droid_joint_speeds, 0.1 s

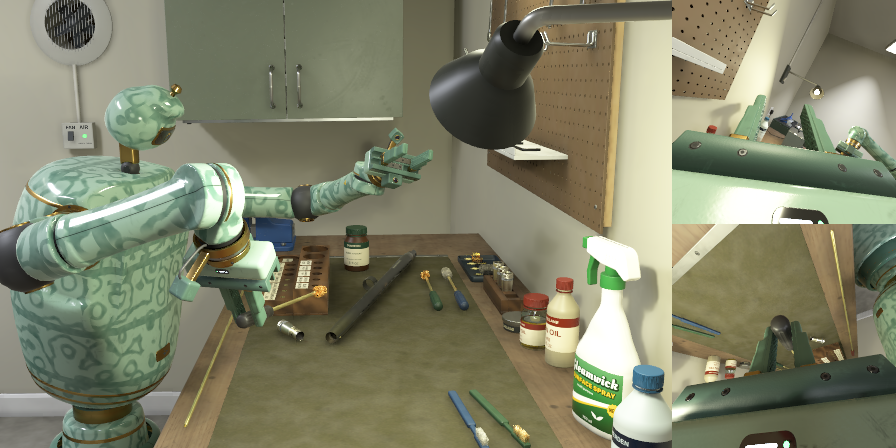R joints 121 64 -90 66 -106 130 -123, 532 -425 1077, 3 49 -87, -100 5 0, 19. L joints 92 40 -63 91 3 4 94, 680 93 1245, 59 -72 35, -81 -53 26, 45. Torso joints 235. Base. Camera 892 -1304 1397, -25 95 -20, 97 26 -1

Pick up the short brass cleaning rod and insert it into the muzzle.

[-0.04, 0.01, 0.01, 0.01, 0.02, -0.04, 0.02, 1.00, 0.30, -0.08, -0.63, -0.15, -1.17, 0.94, 0.31, 0.59, 0.011, 0.000, 0.000, 0.00]
